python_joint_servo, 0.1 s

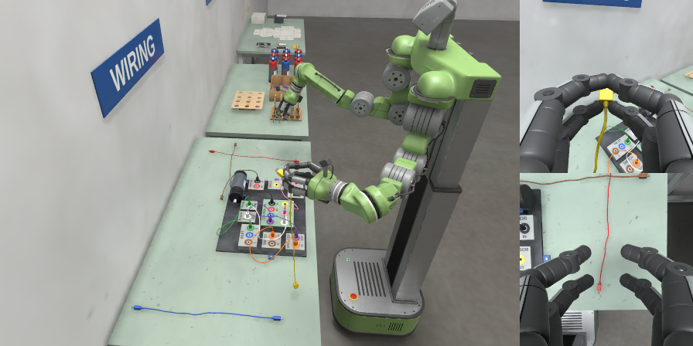R joints 20 -17 95 40 47 -116 111, 568 -337 1069, 41 0 -91, 0 -100 0, 30, tips 18 -23 147, 18 23 146, -18 23 147, -18 -23 147. L joints 61 19 71 28 131 -122 69, 533 493 1313, 80 -60 -9, -60 -80 0, 0, tips 18 5 141, 18 -4 141, -18 -10 147, -18 10 147. Torso joints 764. Base. Camera 550 1335 1925, 6 -80 -59, -100 -8 0
right.servo_j([0.351, -0.305, 1.662, 0.695, 0.819, -2.026, 1.938])
right.gripper.move(0.030)
right.move_thumb(0.018, -0.023, 0.147)
right.move_index(0.018, 0.023, 0.146)
right.move_middle(-0.018, 0.023, 0.147)
right.move_ring(-0.018, -0.023, 0.147)
left.servo_j([1.057, 0.327, 1.244, 0.481, 2.290, -2.135, 1.211])
left.gripper.move(0.000)
left.move_thumb(0.018, 0.005, 0.141)
left.move_index(0.018, -0.004, 0.141)
left.move_middle(-0.018, -0.010, 0.147)
left.move_ring(-0.018, 0.010, 0.147)
torso.move(0.764)
base.move(0.000, 0.000, 0.000)

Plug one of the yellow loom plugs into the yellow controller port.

right.move_ring(-0.018, -0.023, 0.146)
left.servo_j([1.008, 0.312, 1.240, 0.503, 2.233, -2.052, 1.171])
left.move_thumb(0.018, -0.012, 0.130)
left.move_index(0.018, 0.023, 0.122)
left.move_middle(-0.018, 0.030, 0.118)
left.move_ring(-0.018, -0.029, 0.118)
